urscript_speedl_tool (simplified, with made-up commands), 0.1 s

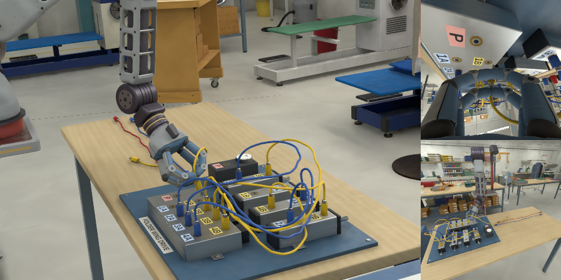R -80 575 1443, 50 72 -48, 75 -8 66, 0, tips 18 -4 131, 18 5 132, -18 7 131, -18 -7 131. Base. Camera 661, -2 31 95, 100 7 0

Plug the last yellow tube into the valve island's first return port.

speedl(in_tool([0.000, 0.000, 0.000, 0.00, 0.00, 0.00]), a=5)
rq_move(255)
set_thumb([0.000, 0.000, 0.000])
set_index([0.000, 0.000, 0.000])
set_middle([0.000, 0.000, 0.000])
set_ring([0.000, 0.000, 0.000])
set_base([0.000, 0.000, 0.00])
